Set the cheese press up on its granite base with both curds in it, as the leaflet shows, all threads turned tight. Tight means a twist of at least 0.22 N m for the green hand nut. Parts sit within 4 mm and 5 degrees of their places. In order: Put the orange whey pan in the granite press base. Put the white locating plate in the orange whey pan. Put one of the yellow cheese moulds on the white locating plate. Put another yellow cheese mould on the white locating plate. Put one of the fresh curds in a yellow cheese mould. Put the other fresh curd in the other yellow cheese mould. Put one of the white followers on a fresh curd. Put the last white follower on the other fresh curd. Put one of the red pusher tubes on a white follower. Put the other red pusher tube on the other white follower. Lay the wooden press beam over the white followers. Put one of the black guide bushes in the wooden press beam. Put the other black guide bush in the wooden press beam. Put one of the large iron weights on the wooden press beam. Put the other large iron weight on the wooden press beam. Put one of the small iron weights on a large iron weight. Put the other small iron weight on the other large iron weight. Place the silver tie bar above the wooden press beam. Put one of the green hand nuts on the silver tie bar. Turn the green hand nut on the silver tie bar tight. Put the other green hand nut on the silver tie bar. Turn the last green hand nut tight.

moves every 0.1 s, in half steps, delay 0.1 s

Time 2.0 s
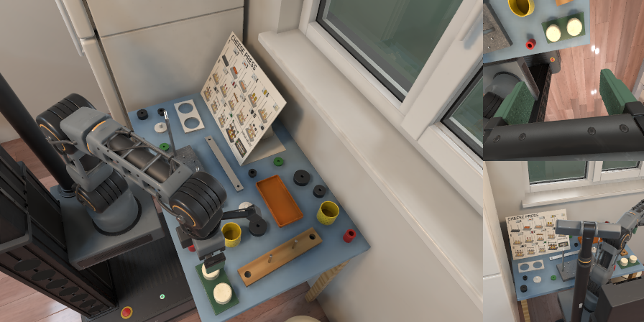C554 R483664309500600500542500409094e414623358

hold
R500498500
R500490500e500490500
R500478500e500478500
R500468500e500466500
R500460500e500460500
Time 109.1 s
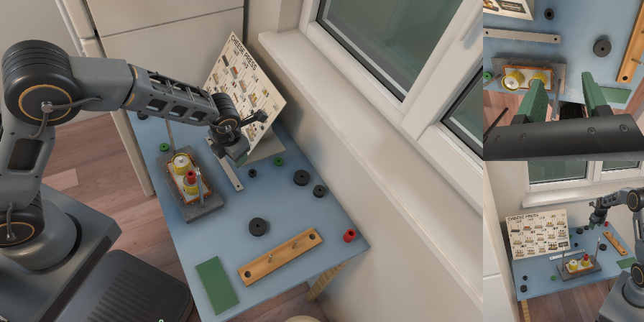C554 R504676375516598514565500424050e432581342

R501500498500502500500 B553497426
B554497424
B553497425
B549497429
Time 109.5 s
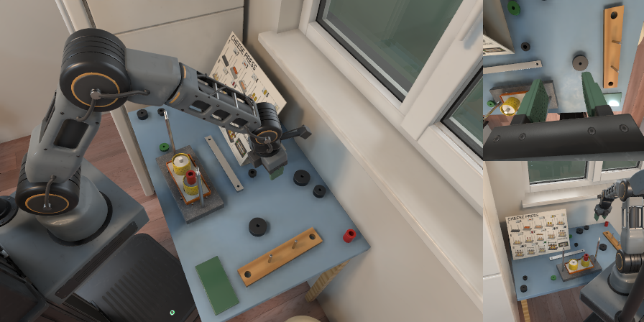C554 R525676367518598510548500412050e446580347

R500498500 B545497436
B538498445
B531499458
R497500501 B522499470
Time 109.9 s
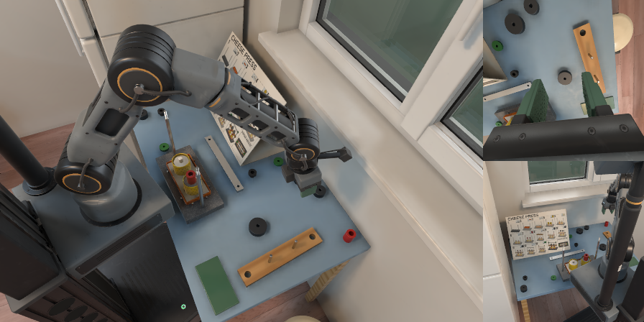C554 R544676354520598507530500405050e463580350

B513499482
R497498501500498500500
R499498502
hold
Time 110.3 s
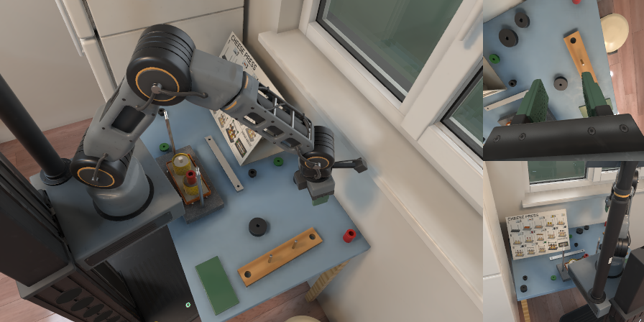C554 R550676350520598506525500403050e468580351

hold
hold
hold
R513514498 B500500500
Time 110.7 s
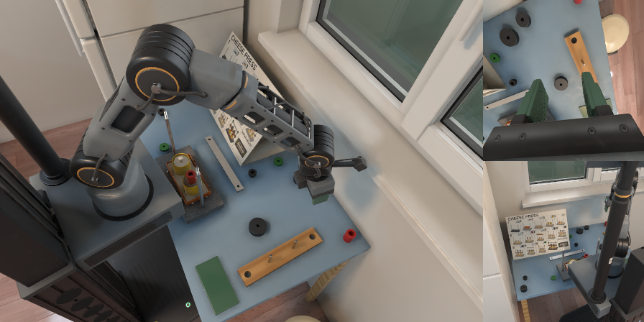C554 R550676350520598506526500403050e468581351

R529532498501500498500
R545554498502500497500
R553570496501500494500
R559580494501502494500
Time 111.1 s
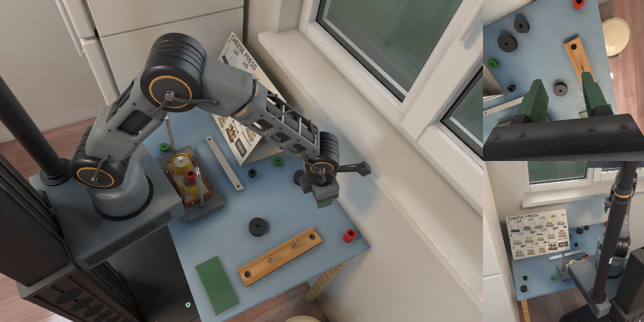C554 R555683350521598506526501403050e475585351

R563582494501502494500
R563580494500500491500
R563580494501500489500
R566580494502502492500
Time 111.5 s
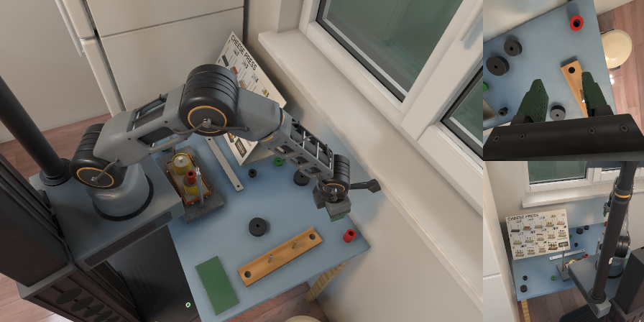C554 R570702349526596507525500403050e491604349

R568578493502502492500
R568574493502500492500
R567564492502500492500
R556546491
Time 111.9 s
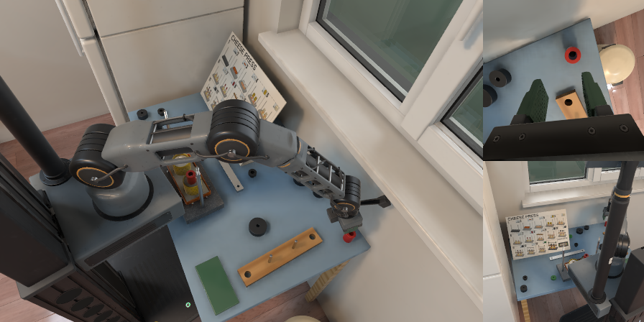C554 R582717348530595508525501403050e498619348

R543528493500500496500
R523510497
hold
hold
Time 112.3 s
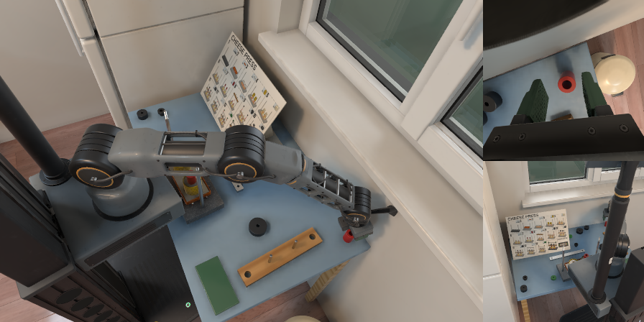C554 R591724346533594509525500403050e502634347

R500500500
R501502498
R504514498
R504528498
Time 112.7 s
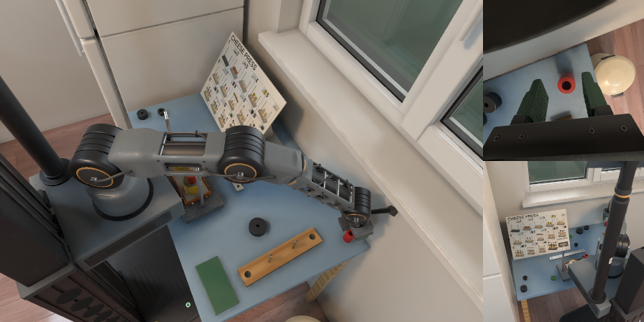C554 R591724346533594509525500403050e502634347

R501540498500502500500
R500540500
R500534500
R500524500
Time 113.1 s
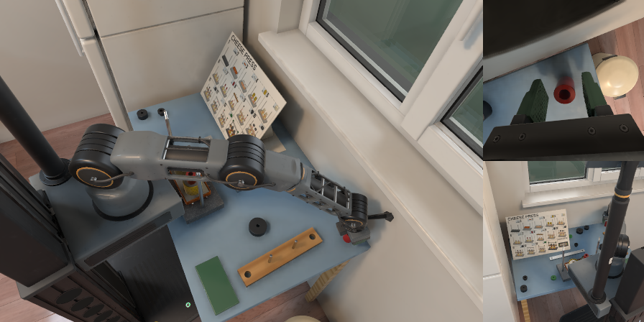C554 R591732346533594508524500403050e502641347

R500512500
hold
hold
R500500500498500499460
R500500500498500499460
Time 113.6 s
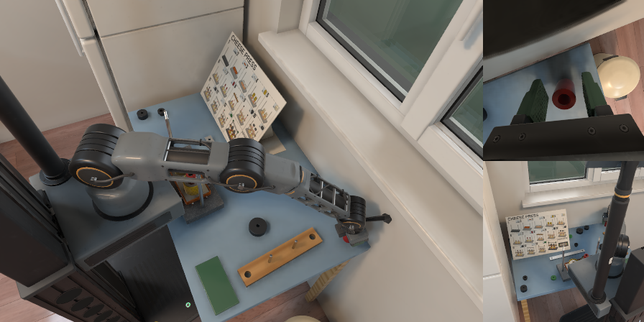C554 R591735346533594508524500403050e502644347

R500500500500500500460
hold
hold
R500500500500500500460
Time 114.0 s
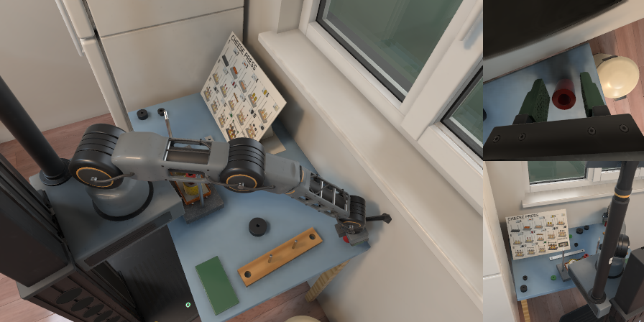C554 R592735346533594508524500403041e502643347

hold
hold
R500498500
R497484501500498500500
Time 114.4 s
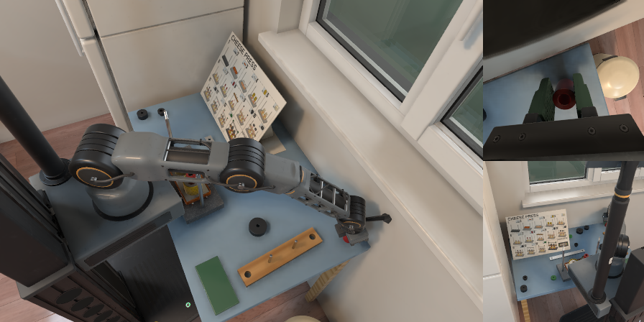C554 R592735346533594508524500403028e502644347

R491472504500494500500
R471468514500486500500
R449474524500476500500
R434476531500468500500
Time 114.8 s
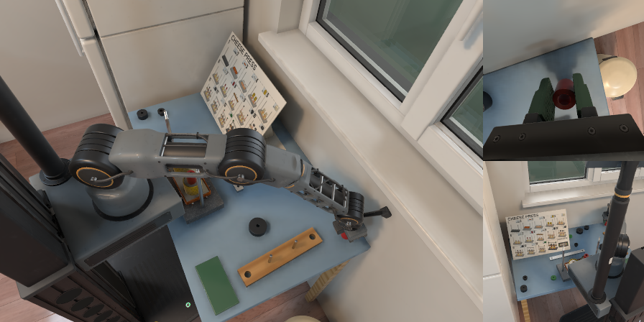C554 R586729349533594511534499406028e501631348

R428480533502464501500
R430484534502462501500
R434486536500460500500
R435488537500460500500
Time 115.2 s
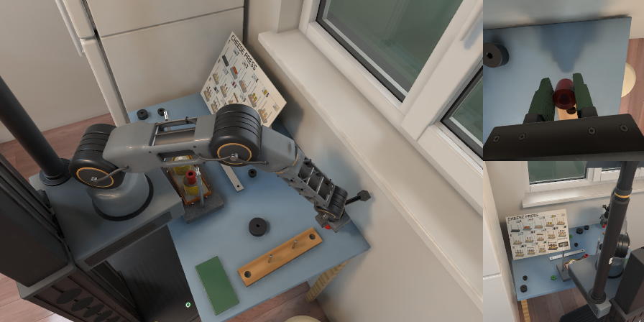C554 R573725355529594519555500416028e498620349

R436488535499462502500
R436488535501462503500
R434488539502462501500
R431488541500462500500
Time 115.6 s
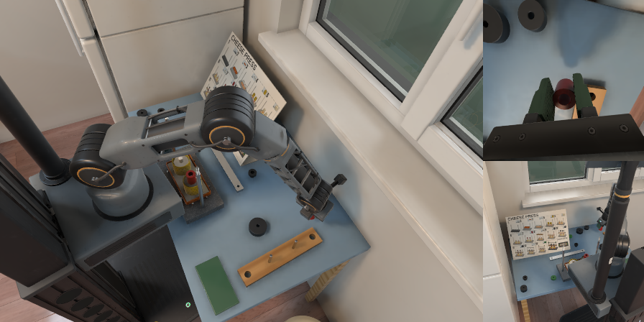C554 R559722362522594526576500435028e494610351

R431488541500464500500
R441490535500470500500
R456494528500478500500
R478496515
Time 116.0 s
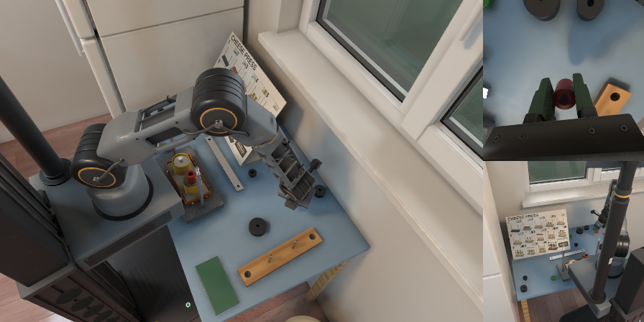C554 R545720370516594530589499455028e490603354

R493498505502496501500
hold
hold
B499500501
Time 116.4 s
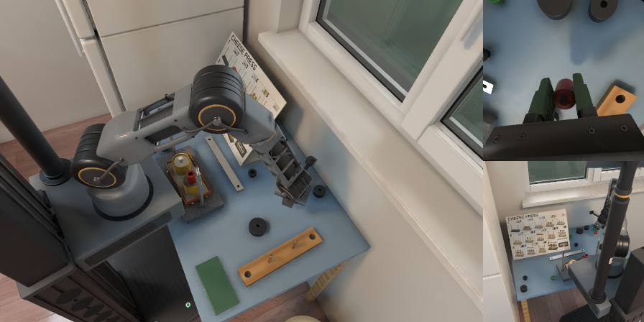C554 R543720371515594532591500458028e489602355

B490500511
B476499527
R496498500 B465499541
B465499541
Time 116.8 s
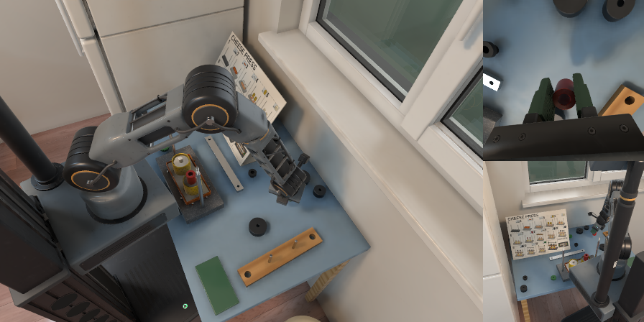C554 R537720375513594532593500463028e485602355

B474499530
B489500513
hold
hold
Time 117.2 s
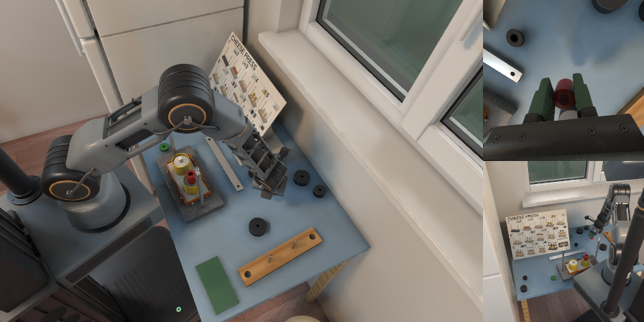C554 R527720378511594533595500470028e475602355

hold
hold
hold
hold
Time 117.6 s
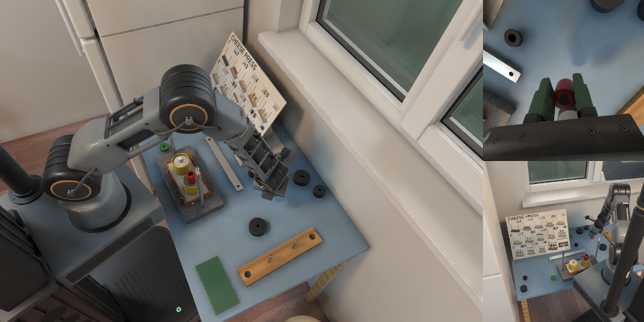C554 R527720378511594533595500470028e476602354

hold
R481494505500492500500
R461488512500484500500
R440480521500476500500
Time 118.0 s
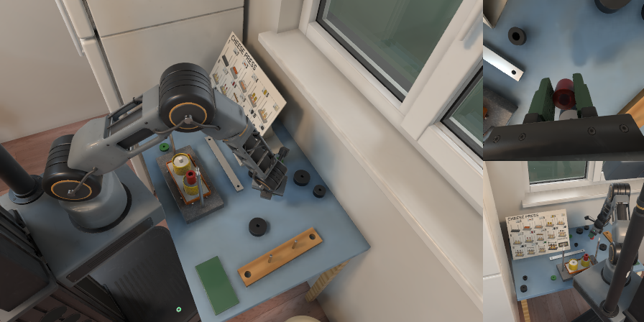C554 R525719379509594534596500473028e475601355

R428476526500470500500
R424476528500464500500
R424478528500462500500
R430480527499462502500
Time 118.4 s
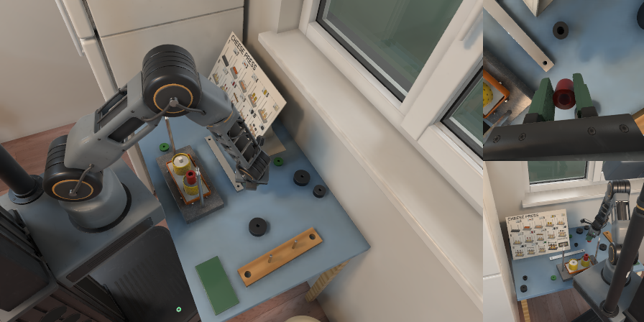C554 R509714384502594535600499496028e469594357

R433480524499464502500
R433480524500464500500
R434480522500464500500
R434482522499464502500
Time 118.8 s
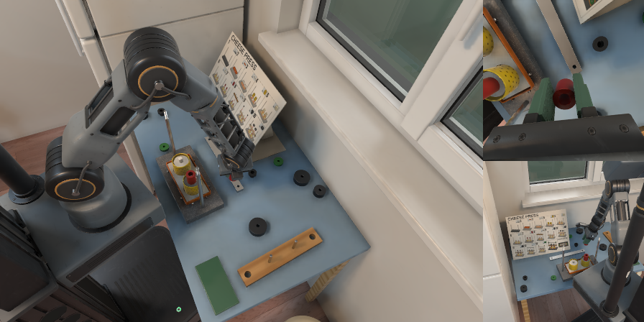C554 R493709390491594533596499527028e461587361

R436482523501464503500
R436482523502462501500
R434482522500462500500
R434484522500464500500
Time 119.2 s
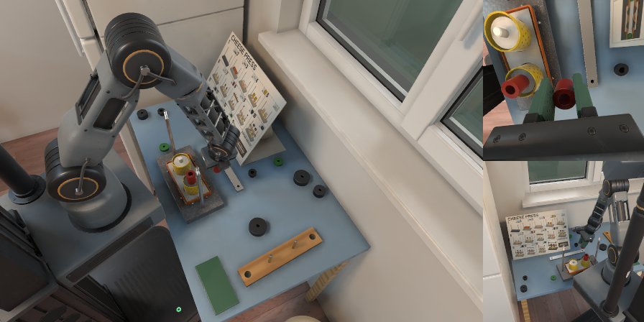C554 R481706394483594530587500549028e456583364

R432484526500464500500
R430484527500464500500
R426486525499464502500
R423490525499464502500
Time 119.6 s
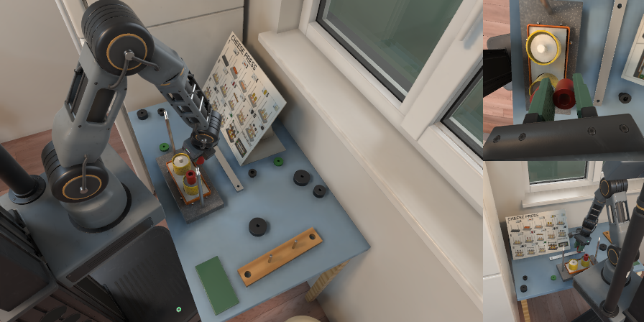C554 R466703400476594524571500571028e448579367

R425496526500466500500
R441506522502474501500
R460514514502482501500
R483512506
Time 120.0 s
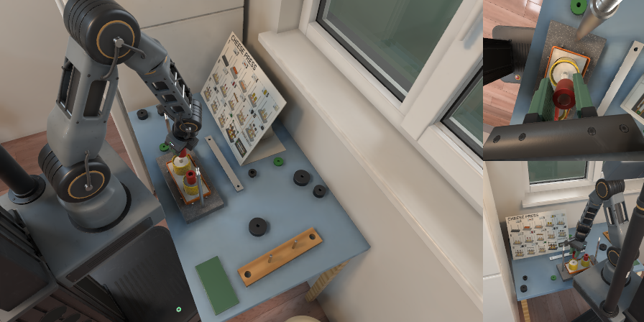C554 R452703405471594518553500585028e441578372

R495506501500498500500
hold
hold
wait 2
R502510501
